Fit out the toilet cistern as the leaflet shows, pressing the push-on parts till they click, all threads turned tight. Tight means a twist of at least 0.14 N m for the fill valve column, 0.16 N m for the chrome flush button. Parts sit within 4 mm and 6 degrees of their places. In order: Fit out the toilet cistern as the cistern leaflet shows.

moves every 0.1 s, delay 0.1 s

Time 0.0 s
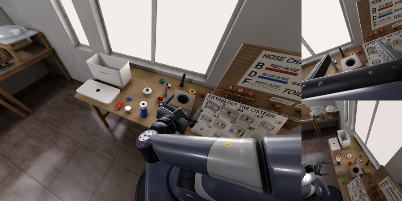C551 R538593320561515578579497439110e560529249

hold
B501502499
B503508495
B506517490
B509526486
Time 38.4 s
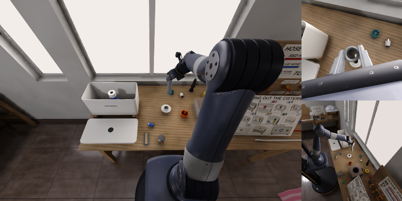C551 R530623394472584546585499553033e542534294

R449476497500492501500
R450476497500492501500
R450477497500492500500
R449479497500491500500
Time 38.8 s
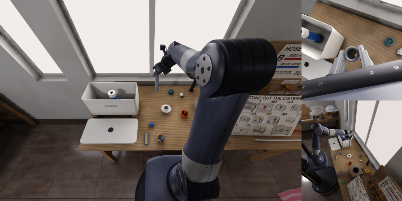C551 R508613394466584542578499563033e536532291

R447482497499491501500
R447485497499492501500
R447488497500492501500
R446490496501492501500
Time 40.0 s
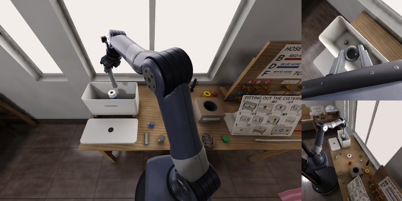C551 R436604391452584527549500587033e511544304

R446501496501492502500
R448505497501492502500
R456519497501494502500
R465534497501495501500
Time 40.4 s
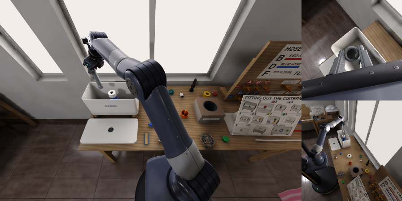C551 R413606390448582522539500592033e498555310

R481544498500497501500
R494550499
R500554499
R501552499
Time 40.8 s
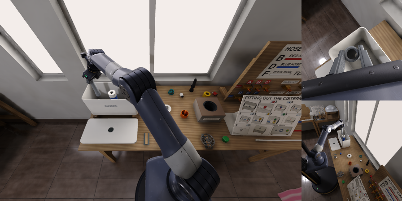C551 R405627390446582520536500593033e491564314

R501543499
R502532499
R502517499
hold
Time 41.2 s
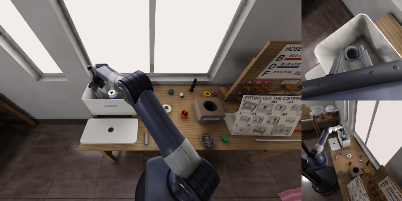C551 R405644390446582520536500593033e489569316

hold
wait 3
R502498499
hold
hold
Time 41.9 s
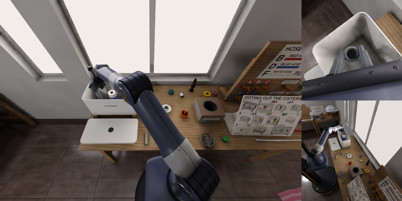C551 R405645390446582520536500593033e489570317

hold
R501507498500499501500
R502514498
R502515499500500501500
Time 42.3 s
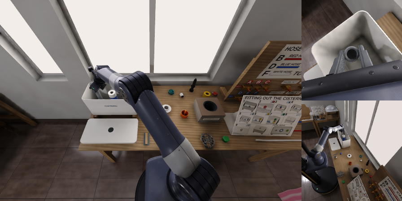C551 R405647390446582520535500594033e489570317

R501511499
R501510499
R501509499
R501509499
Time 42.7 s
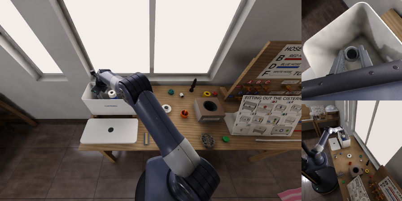C551 R405652390445581520535501594033e488572318

R501508499
R501505499
hold
hold
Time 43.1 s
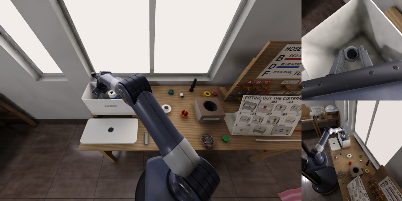C551 R405656390445581520535501594033e487574319

R501503499
R501508499
R501512499
R502515499
R502515498
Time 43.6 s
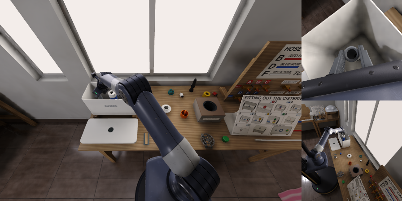C551 R405656390444580521535500594033e487574319

hold
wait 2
R502509498
R502504498
R501499499
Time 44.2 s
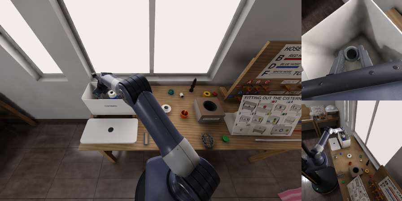C551 R405656390444580521535500594033e487574319

R501495499
R501494499
R501493499
hold
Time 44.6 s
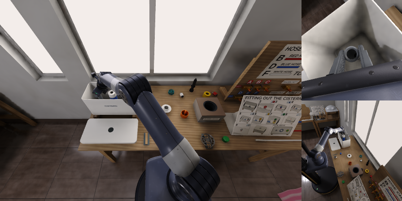C551 R406656389446582520535501594033e487574319

hold
R501493499500500501513
hold
R502498498500500500500
hold
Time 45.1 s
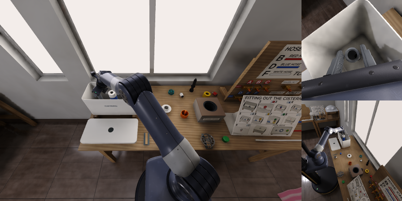C551 R405654390445581520535500594046e488573319

hold
hold
hold
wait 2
R501500499
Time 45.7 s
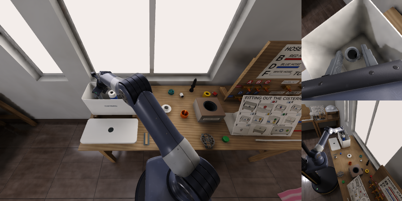C551 R406655390445581520535500594046e488573319

hold
hold
hold
R501483499
R503467500
